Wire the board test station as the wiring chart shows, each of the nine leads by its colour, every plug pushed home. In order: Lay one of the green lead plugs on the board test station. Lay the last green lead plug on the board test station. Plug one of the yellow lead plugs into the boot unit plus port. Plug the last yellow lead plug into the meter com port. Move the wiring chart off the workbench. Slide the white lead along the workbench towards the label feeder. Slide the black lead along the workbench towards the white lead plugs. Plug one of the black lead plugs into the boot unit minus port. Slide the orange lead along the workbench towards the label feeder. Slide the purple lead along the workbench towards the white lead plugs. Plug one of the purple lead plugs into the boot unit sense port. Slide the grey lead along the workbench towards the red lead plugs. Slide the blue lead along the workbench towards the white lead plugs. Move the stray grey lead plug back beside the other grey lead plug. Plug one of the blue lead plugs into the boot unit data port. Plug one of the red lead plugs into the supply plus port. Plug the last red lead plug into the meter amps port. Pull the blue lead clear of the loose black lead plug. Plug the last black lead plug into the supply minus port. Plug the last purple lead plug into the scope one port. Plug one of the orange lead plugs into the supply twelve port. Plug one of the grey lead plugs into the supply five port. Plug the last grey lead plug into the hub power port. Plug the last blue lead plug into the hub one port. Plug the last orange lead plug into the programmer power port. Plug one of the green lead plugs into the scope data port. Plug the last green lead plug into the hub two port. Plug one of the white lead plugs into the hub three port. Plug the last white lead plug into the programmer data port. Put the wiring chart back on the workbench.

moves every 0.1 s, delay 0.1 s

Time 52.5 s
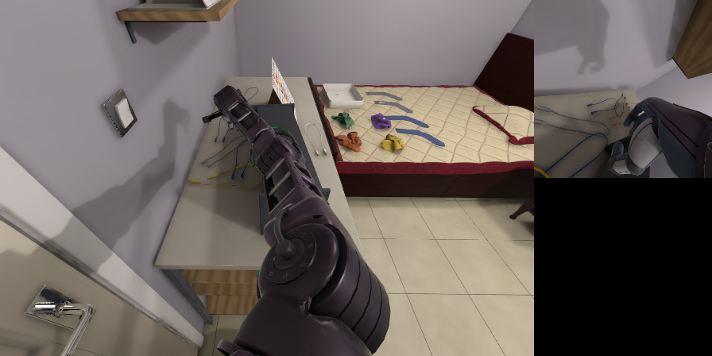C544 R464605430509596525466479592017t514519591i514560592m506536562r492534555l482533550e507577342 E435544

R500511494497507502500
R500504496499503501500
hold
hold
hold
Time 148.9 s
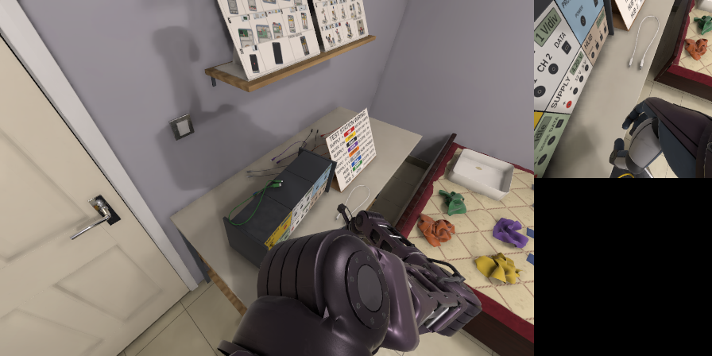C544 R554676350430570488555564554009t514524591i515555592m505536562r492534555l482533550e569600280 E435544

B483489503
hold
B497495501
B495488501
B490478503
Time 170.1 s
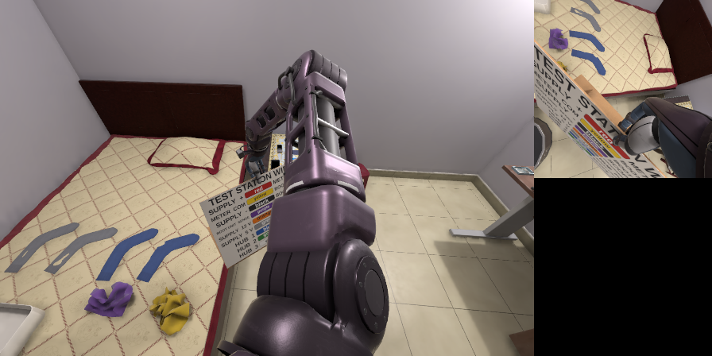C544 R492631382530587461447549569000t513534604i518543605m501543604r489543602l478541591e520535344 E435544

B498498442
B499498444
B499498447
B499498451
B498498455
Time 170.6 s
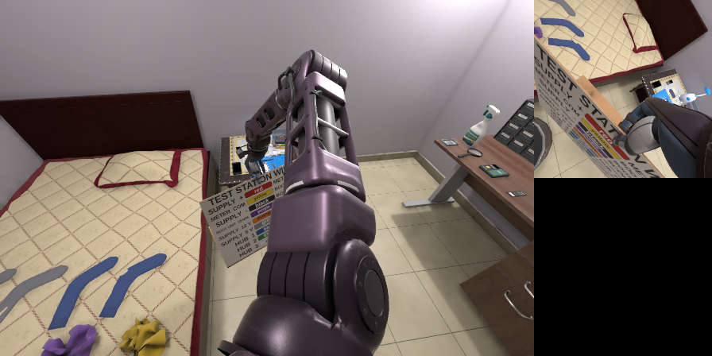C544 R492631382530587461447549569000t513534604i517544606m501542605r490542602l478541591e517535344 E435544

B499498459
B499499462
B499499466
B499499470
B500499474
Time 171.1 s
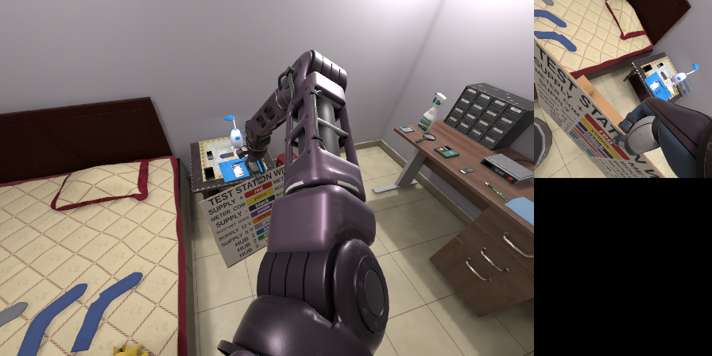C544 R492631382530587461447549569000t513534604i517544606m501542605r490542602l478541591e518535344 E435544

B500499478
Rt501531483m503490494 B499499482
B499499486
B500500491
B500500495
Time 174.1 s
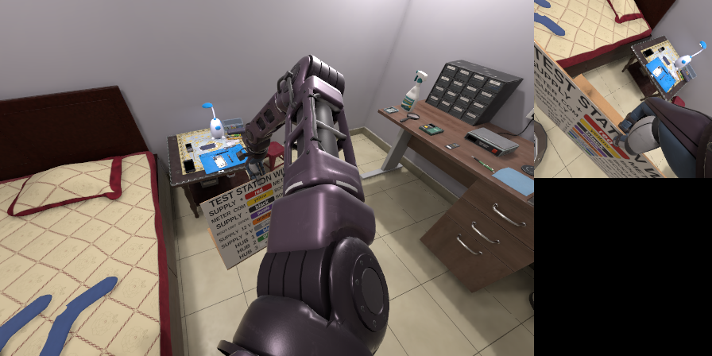C544 R492633383530587461447549569000t512533604i517543605m502542605r489543602l478541591e520536344 E435544

R500520498e501523500
R500518499e501522500
R500519499e501522500
R500518499e501521500
R500518498e501521500
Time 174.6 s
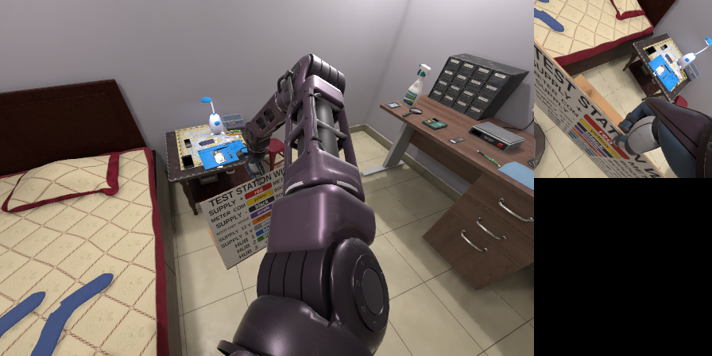C544 R492633382530587461447549569000t512533604i517543605m502542605r489543602l478541591e520536344 E435544

R500519498e501522500
R500520498e500523500
R500521499e500524500
R500521499e501524500
R500520499e501523500
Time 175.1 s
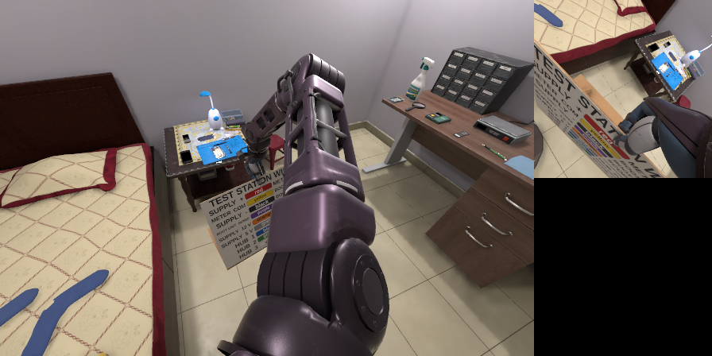C544 R492633383530587461447549569000t512533604i517543605m502542605r489543602l478541591e520535344 E435544

R500519498e501522500
R500519498e501522500
R500519498e501522500
R500520499e500523500
R500517499e501521499
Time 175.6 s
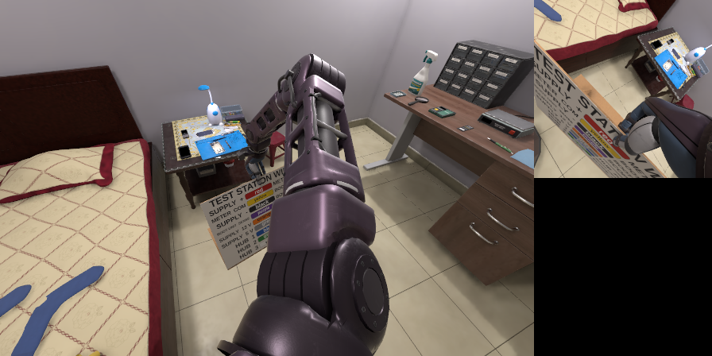C544 R492633382530587461447549569000t512533604i517543605m502542605r489543602l478541591e520536344 E435544

R500512499e502517499
R499507498
hold
hold
R500499499
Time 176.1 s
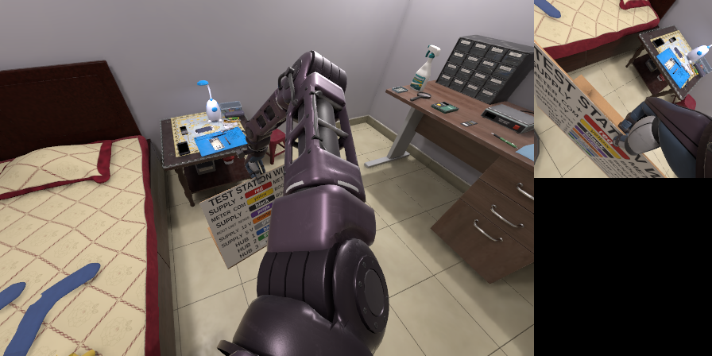C544 R492631382530587461447549569000t512533604i517543605m502542605r489543602l478541591e520536344 E435544

hold
hold
hold
R500500499e501503500
R500503499e501506500
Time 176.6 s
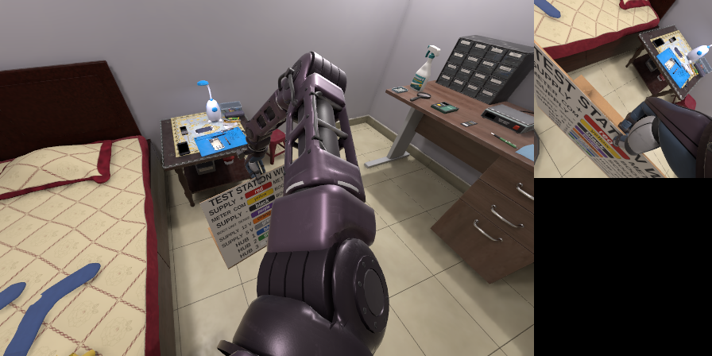C544 R492632383530587461447549569000t512533604i517543605m502542605r489543602l478541591e520536344 E435544

R500507498e501510500
R500512498e500515500
R500516499e500519500
R500521499e500523500
R500525499e500527501
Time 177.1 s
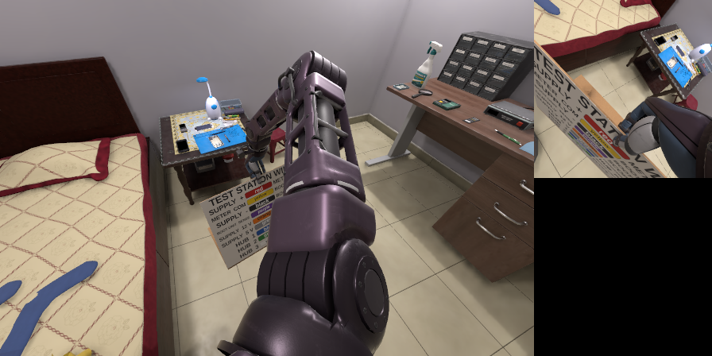C544 R492631383530587461447549569000t512533604i517543605m502542605r489543602l478541591e520535344 E435544

R500526499e500528501
R500522499e501525500
R500522499e501524500
R500520498e500523500
R500521499e500523500
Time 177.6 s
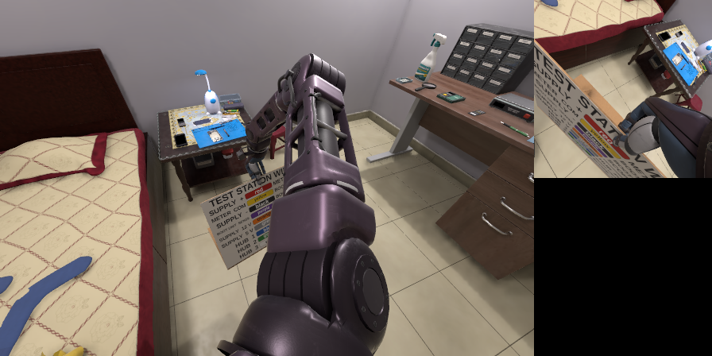C544 R492633383530587461447549569000t512533604i517543605m502542605r489543602l478541591e520537344 E435544

R500519499e501522500
R500519499e501522500
R500519499e501522500
R500519499e500522500
R500519499e500522500
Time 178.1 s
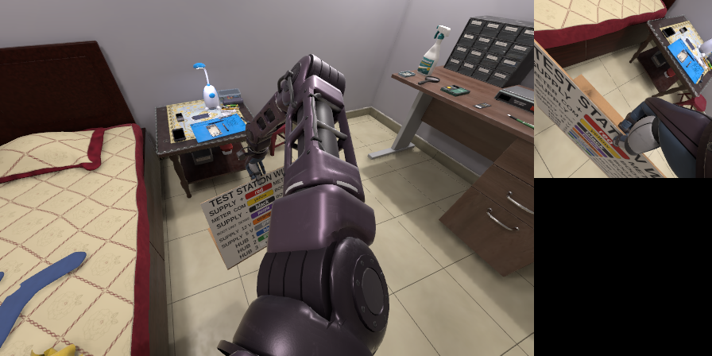C544 R492633383530587461447549569000t512533604i517543605m502542605r489543602l478541591e520536344 E435544

R499521499e500524500
R500521498e501524500
R500522499e501525500
R500522499e501525500
R500523499e500525500
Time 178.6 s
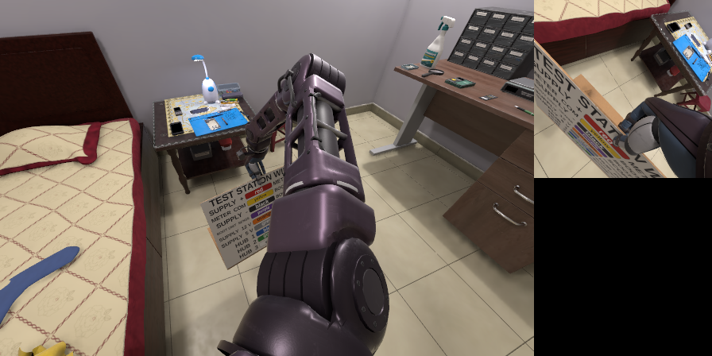C544 R492633383530587461447549569000t512533604i517543605m502542605r489543602l478541591e520535344 E435544

R500521499e501524500
R500520499e501523500
R500520499e501523500
R500521499e500523500
R500520499e500523500
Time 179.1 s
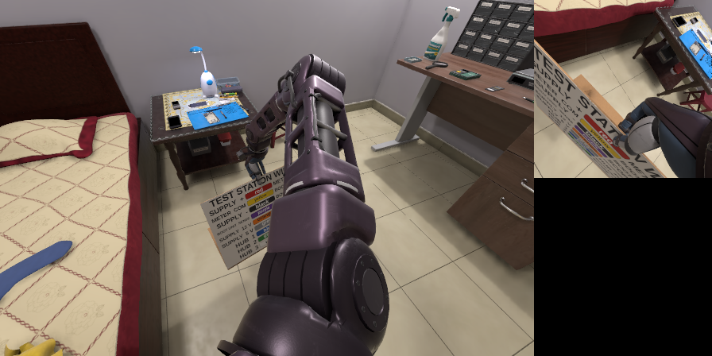C544 R492633383530587461447549569000t512533604i517543605m502542605r489543602l478541591e520536344 E435544

R500521499e500523500
R500521499e501523500
R500518499e501521500
R500518499e501521500
R499518499e500521500
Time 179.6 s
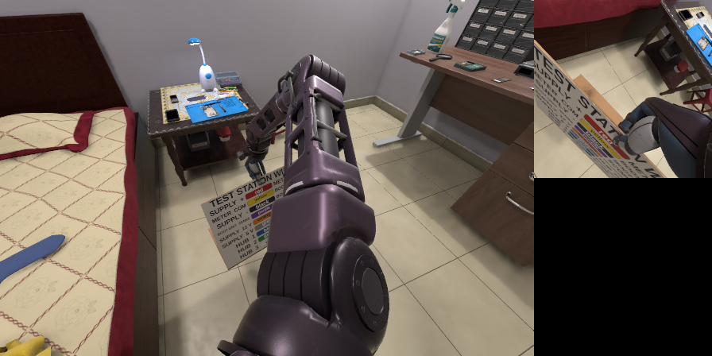C544 R492633383530587461447549569000t512533604i517543605m502542605r489543602l478541591e520537344 E435544

R500517499e500520500
R500512499e501516499
R500507499e501511499
hold
hold
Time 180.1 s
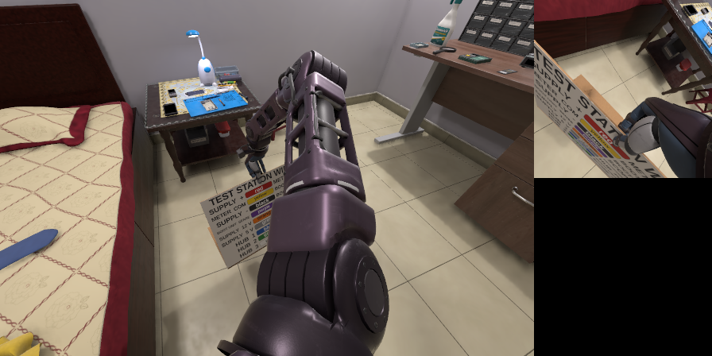C544 R492631383530587461447549569000t512533604i517543605m502542605r489543602l478541591e520535344 E435545

hold
hold
hold
R500500499t501532482i499479488m502491495r501498500
R500503499e501506500
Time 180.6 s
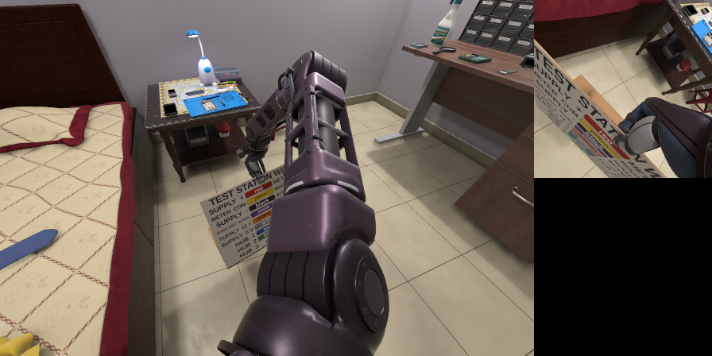C544 R492631383530587461447549569000t512533604i517543605m502542605r489543602l478541591e520536344 E435544

R500508499e501510500
R500513499e501515500
R500517499e500519500
R500521499e500524500
R499525499e500527500
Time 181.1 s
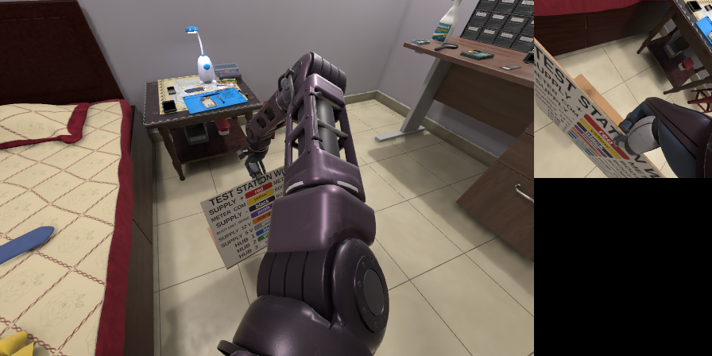C544 R492632383530587461447549569000t512533604i517543605m502542605r489542603l478541591e520536344 E435544

R499527499e500529501
R500525499e500527501
R500521500e500524500
R500522500e500524500
R500520499e501522500
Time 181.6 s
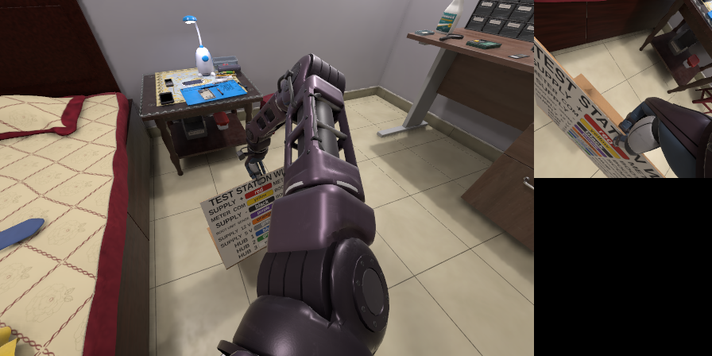C544 R492633383530587461447549569000t512533604i517543605m502542605r489542603l478541591e520536345 E435544

R500518499t502532482i499480489r500497499e501520500
R500515499e501519500
R500519499e500521500
R500518499e500521500
R500521499e500523500
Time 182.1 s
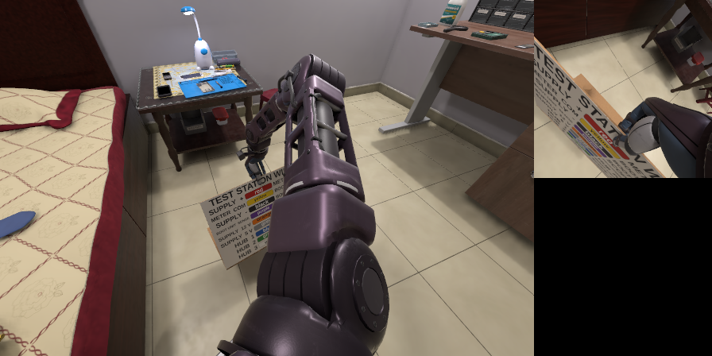C544 R492633383530587461447549569000t512533604i517543605m502542605r489542603l478541591e520536345 E435544

R500520500e501523500
R500519500e501522500
R500518500e501520499
R500520499e500522500
R500521499e500522500
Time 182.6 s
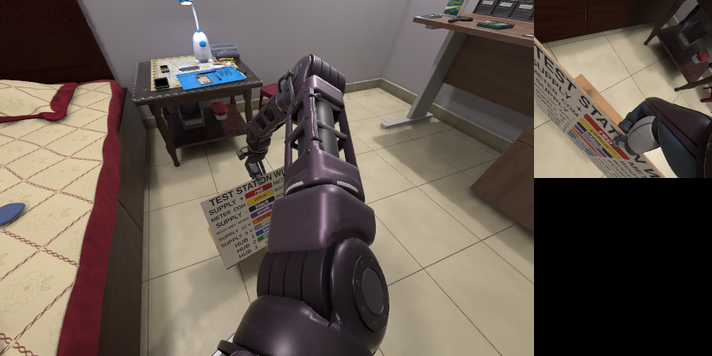C544 R492633383530587461447549569000t512533604i517543605m502542605r489541603l478541591e520537345 E435544

R500518499e500520500
R500518499e500521500
R500520499e501523500
R500521500e501524500
R500520500e500523500
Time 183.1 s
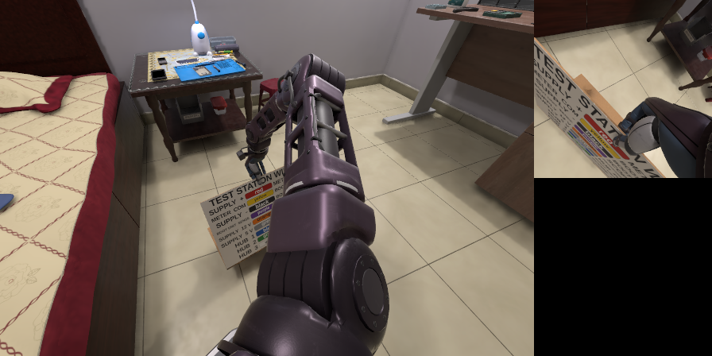C544 R492633383530587461447549569000t512533604i517543605m502542605r489541603l478541591e520536345 E435544

R500520499e500523500
R500521499e500524500
R500523499e501525500
R500522500e500525500
R500520500e501523500
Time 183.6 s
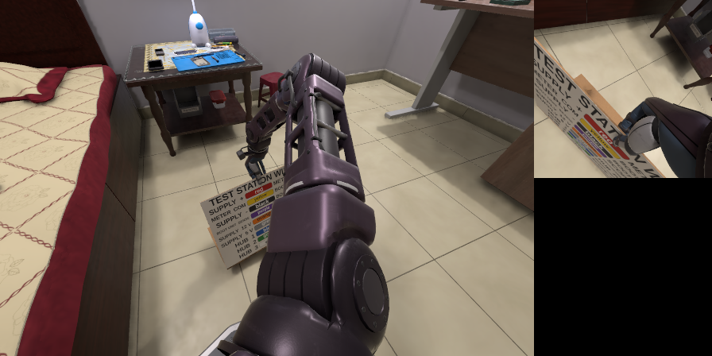C544 R492633383530587461447549569000t512533604i517543605m502542605r489541603l478541591e520535345 E435544

R500517500e500521500
R499513499e501517499
R500508499
hold
R500500499
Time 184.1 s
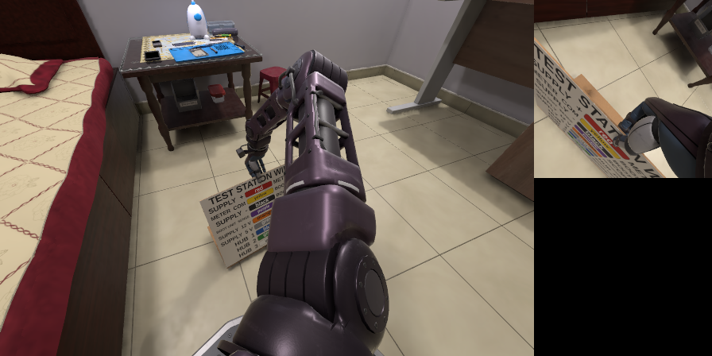C544 R492631383530587461447549569000t512533604i517543605m502542605r489541603l478541591e520535344 E435545

hold
Rt503532482i499479489r501496498
hold
hold
R500500500
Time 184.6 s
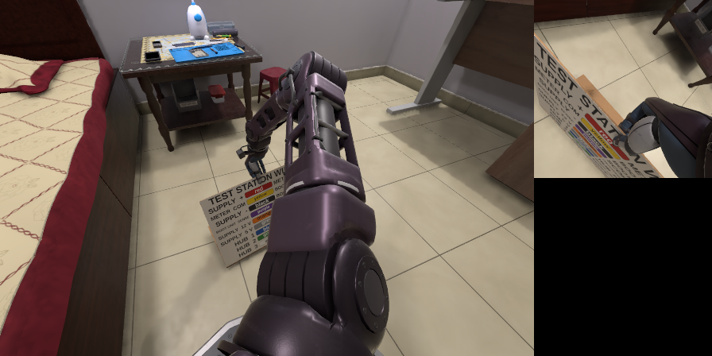C544 R492631383530587461447549569000t513533604i517543605m502542605r489541603l478541591e520536344 E435544

R500502500
R500504500
R500504500
R500505499
R500505499
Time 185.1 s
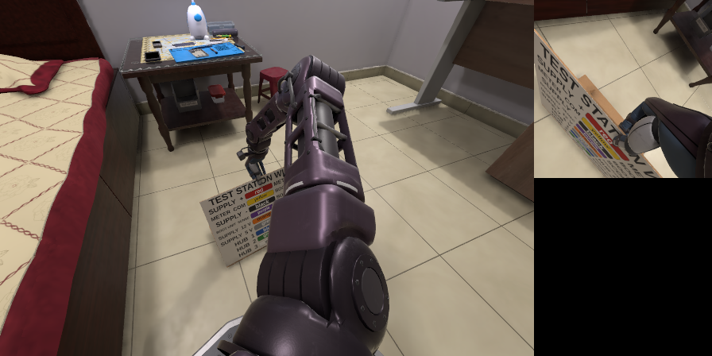C544 R492633383530587461447549569000t513533604i516543605m502542605r489540602l478541591e520537345 E435544

R500505499
R500505500
R500505500
R500505499
R500498499
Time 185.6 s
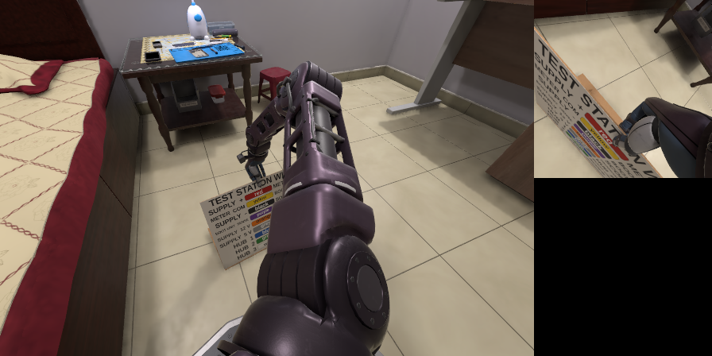C544 R492636383530587461447549569000t513533604i516543605m502542605r489541602l478541591e519540345 E435544

hold
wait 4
R501499499
R501501499
R501503499
R500506499
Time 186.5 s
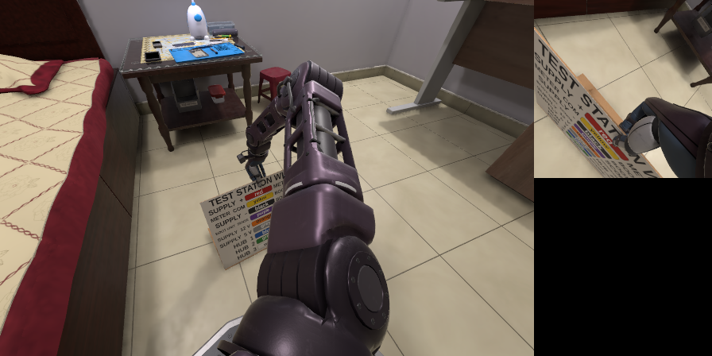C544 R492636383530587461447549569000t513533604i516543605m502542604r489541602l478541591e520540345 E435544

R500498499
hold
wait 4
R501500499
R501502499
R501504499
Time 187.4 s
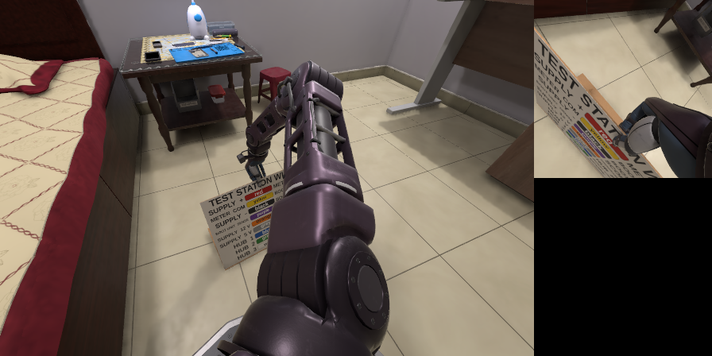C544 R492636383530587461447549569000t513533604i516543605m502542604r489541602l478541591e520540345 E435544

R501506499
R501498499
hold
hold
R500499499
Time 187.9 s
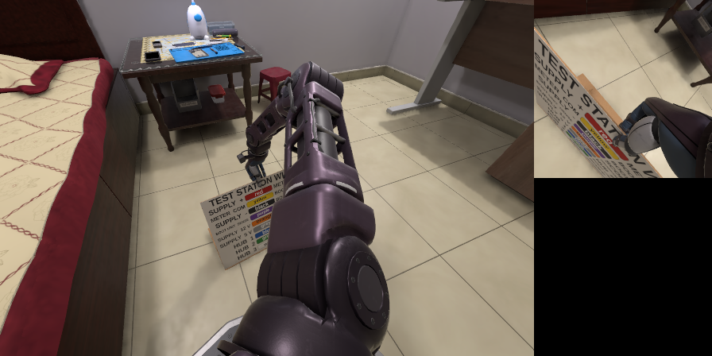C544 R492636383530587461447549569000t513533604i516543605m502542605r489541602l478541591e520540345 E435544

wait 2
R500500499t500522490i500486494m501495497r500498499
R500500499501500500500t500505499i500497499m500499500r500499500
Rt500498500i500501500m500501500r500502500l500502500
Rt500497500i500505501m500503500r500504500l499504500
Rt500494499i500507499m500507499r500508500l499508500
Rt500482499i500521500m499521500r500521501l499520501
Ri501520499m500522500r500522500l499520501
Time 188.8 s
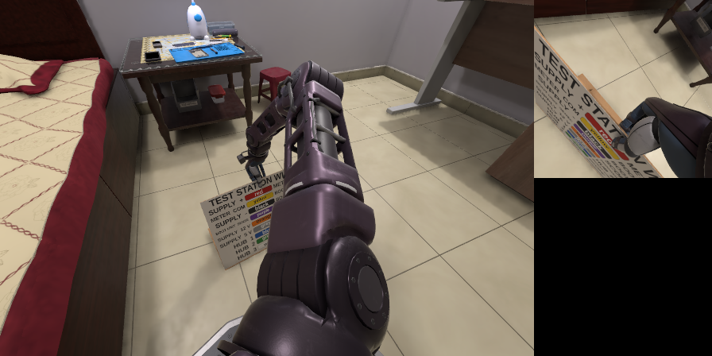C544 R492636383530587462447549570005t512529605i516548606m502546605r489545603l477545591e520539345 E435544

Rt500488500i501518498m501515500r501515499
Ri502510497m502507500r501507499l501509500
Ri502505498m501501500
Ri501498501m501499501
Ri500495502
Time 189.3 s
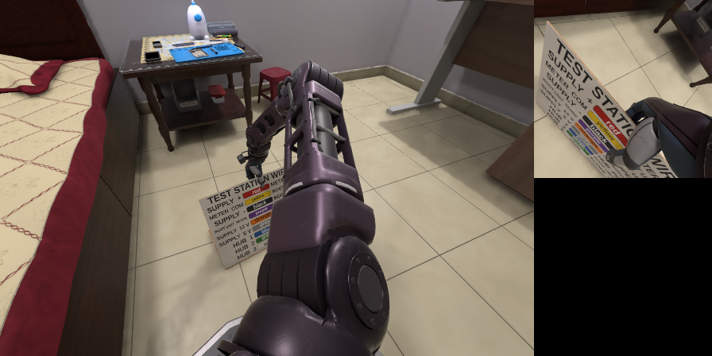C544 R492636383530587462447549570044t512513604i518571603m503568605r489566602l477567592e520539345 E435544

hold
R501500500m501498500
Ri499497500
Rm500499499
Rm499500500
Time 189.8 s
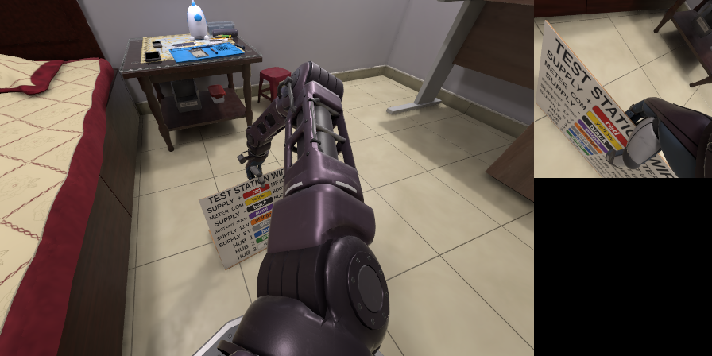C544 R492636383530587462447549570041t512513604i518567605m504566606r489566602l477568592e520540345 E435544

Ri500498500
Ri500498500
R498494502
R495484506i500498500
R492476510
R491473511i500498500
R490473511
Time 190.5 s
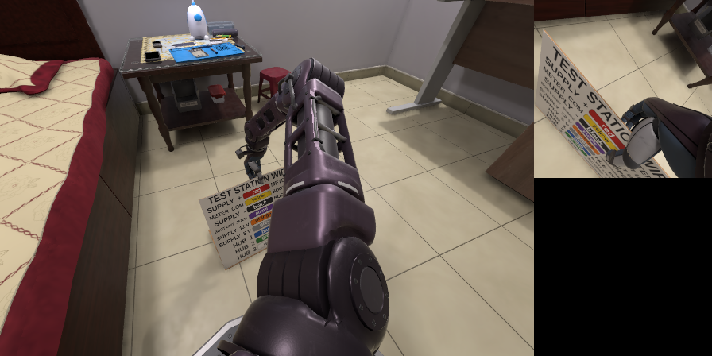C544 R490630386530587462447549570040t512513604i518565605m503566606r489566602l477568592e520537345 E435544

R491473511i500499500
R493479508i500501500
R496489504
R499496501
Ri500501500
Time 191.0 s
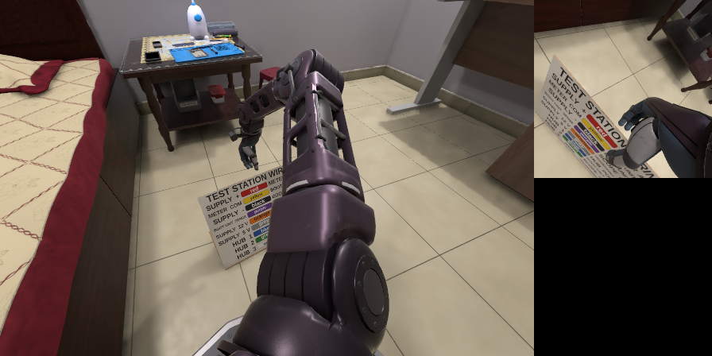C544 R487621390530587462447549570040t512513604i517565605m503566606r489566602l477568592e519535345 E435544

hold
hold
R500498499e497497500
R500494499e497494500
R499489499e498491500
R500485500e500488501
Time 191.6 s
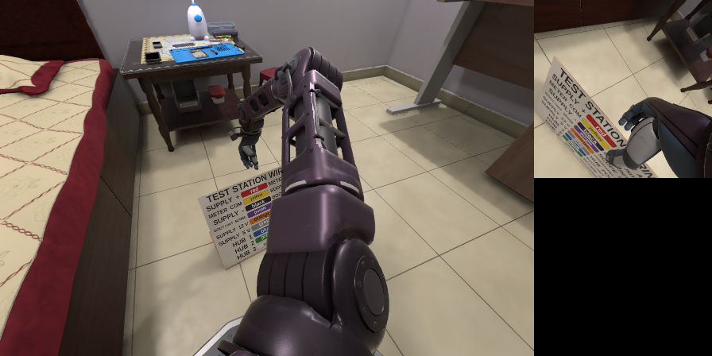C544 R487621390530587462447549570041t512513604i518566605m503566606r489566602l477568592e518535344 E435544

R500482500e500484501
R501479499e500480501
R500475499e501477500
R500470499e501475500
R500472499e501476500
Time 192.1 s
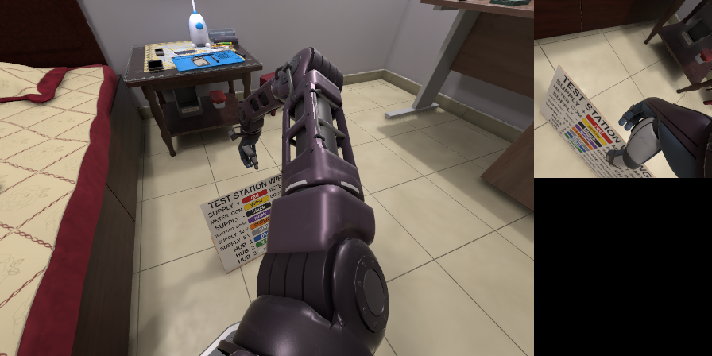C544 R487620390530587462447549570041t512513604i518566605m503566606r489566602l477568592e518536344 E435544

R500474499e501478500
R500478500e500480500
R500479500e500481501
R500477499e500479501
R500477499e500478500
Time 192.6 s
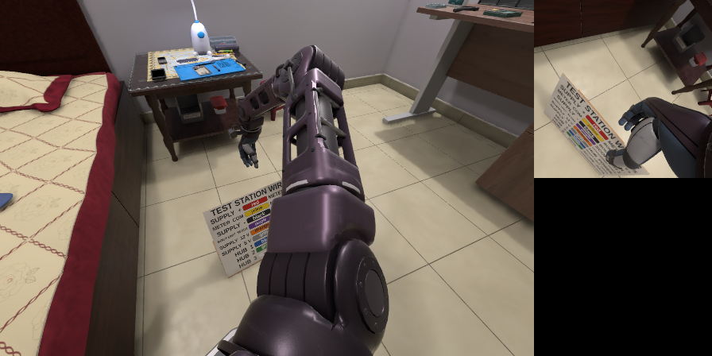C544 R487619390530587462447549570041t512513604i518566605m503566606r489566602l477568592e519535344 E435544

R500478499e499479500
R500479499e499481501
R500478499e501481501
R500477499e500479500
R500478500e500480501
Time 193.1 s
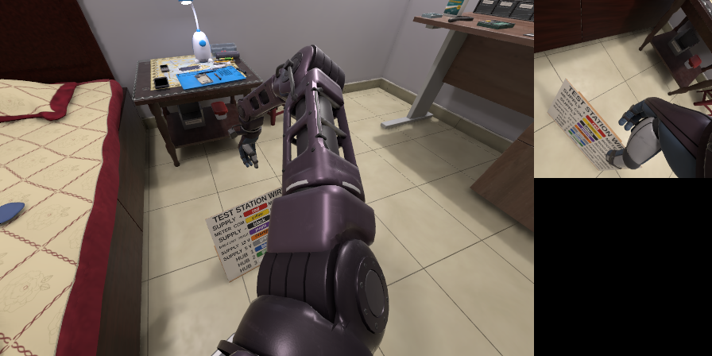C544 R487619390530587462447549570041t512513604i518566605m503566606r489566602l477568592e519534344 E435544

R500477500e499479501
R500476499e500478501
R500475499e500477500
R500477499e500479500
R500478499e500480500
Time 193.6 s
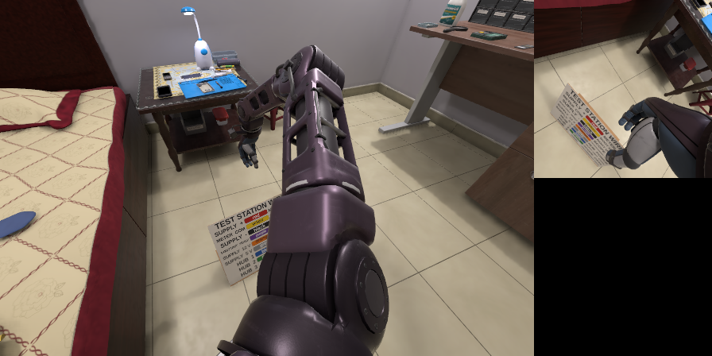C544 R487619390530587462447549570041t512513604i518566605m503566606r489566602l477568592e518535344 E435544

R500480499e500482501
R500478499e500480501
R500476499e500479501
R500476499e500479500
R500480499e500482500
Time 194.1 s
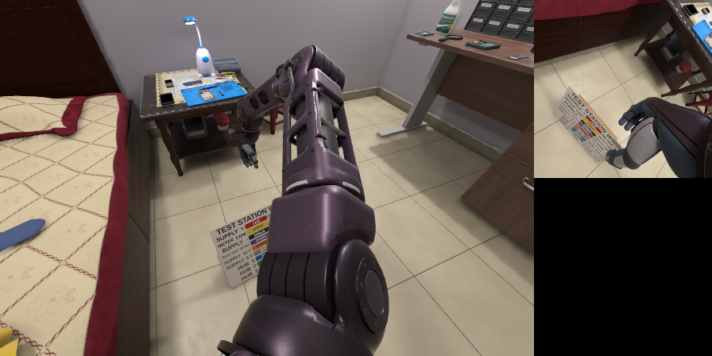C544 R487619390530587462447549570041t512513604i518566605m503566606r489566602l477568592e519533344 E435544

R500482499e500483501
R500480499e500481501
R500476499e500478501
R500475499e500477500
R500476499e500478500
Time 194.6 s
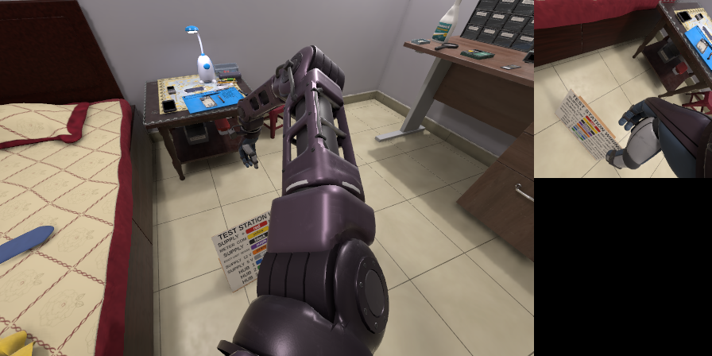C544 R487619390530587462447549570041t512513604i518566605m503566606r489566602l477568592e518534344 E435544

R500477499e500480500
R500479499e500482500
R500482499e500484501
R500481499e499483501
R500481499e500483501
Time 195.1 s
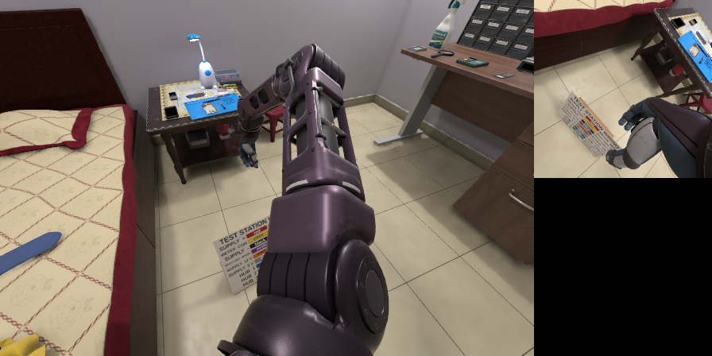C544 R487619390530587462447549570041t512513604i518566605m503566606r489566602l477568592e518534344 E435544

R500481499e499483501
R500485499e499485502
R500489500e498489502
R500493499e500494501
R500497499e500499500
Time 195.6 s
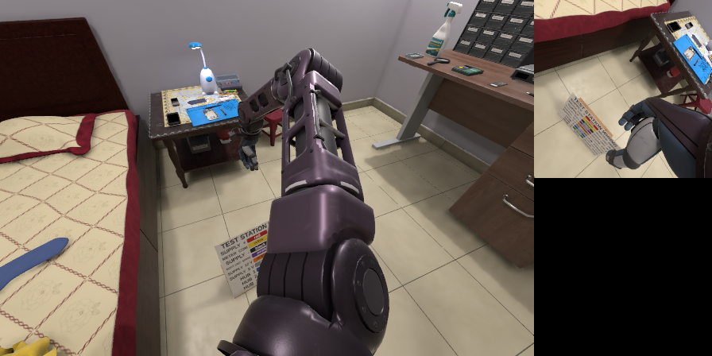C544 R487621390530587462447549570041t512513604i518566605m503566606r489566602l477568592e518535344 E435544

Re501501500
hold
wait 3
R500497499
R500494499e499496500
R500490499e499491500
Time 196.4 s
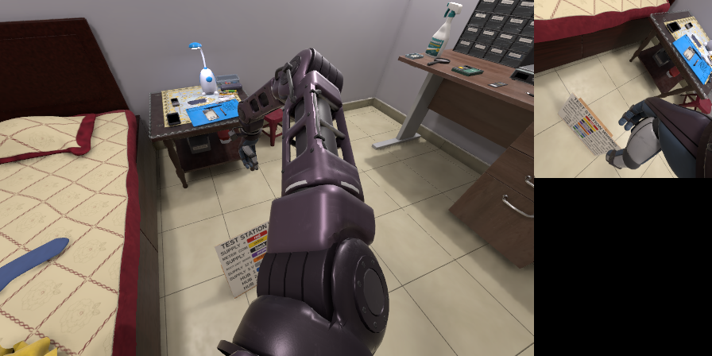C544 R487621390530587462447549570041t512513604i518566605m503566606r489566602l477568592e518535344 E435544

R500485499e499487501
R500482499e500484501
R500478499e500480501
R500475498e501477500
R500471498e502475499
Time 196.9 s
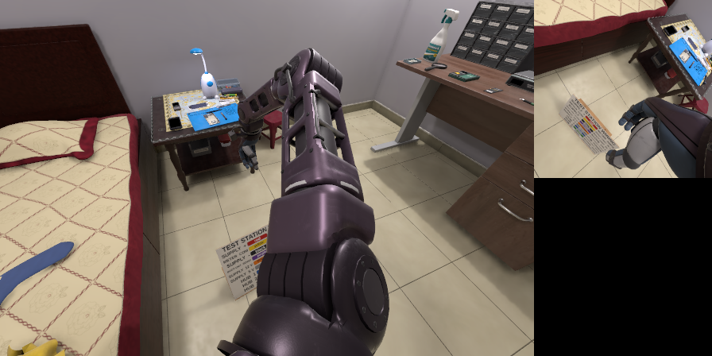C544 R487621390530587462447549570041t512513604i518566605m503566606r489566602l477568592e518535344 E435544

R500472499e502477499
R500475499e501479500
R500478499e500480501
R500476499e500478500
R500476499e500479500
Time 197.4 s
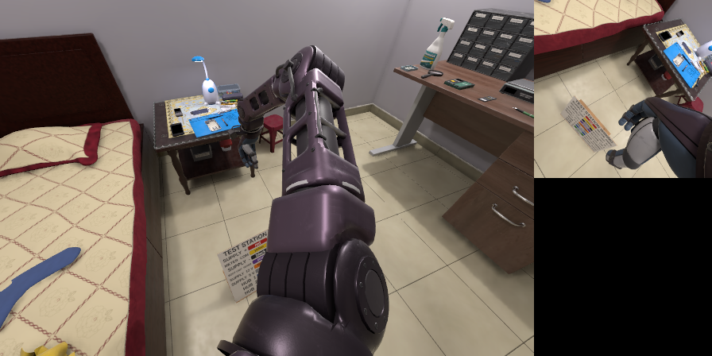C544 R487619390530587462447549570041t512513604i518566605m503566606r489566602l477568592e518534344 E435544

R500479499e500481500
R500479499e500481501
R500477499e500479501
R500476499e500478501
R500475498e500477500
